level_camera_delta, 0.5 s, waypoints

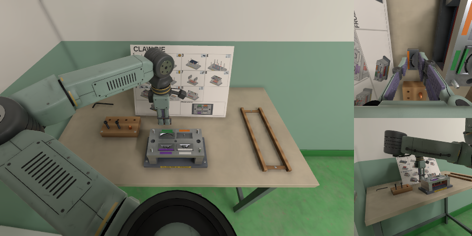R -53 481 417, 0 100 0, 0 0 -100, 26. Base. Head 0 49. Camera 545, 0 76 66, 100 0 0

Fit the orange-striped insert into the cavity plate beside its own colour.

R547439440508500497492 B500500500
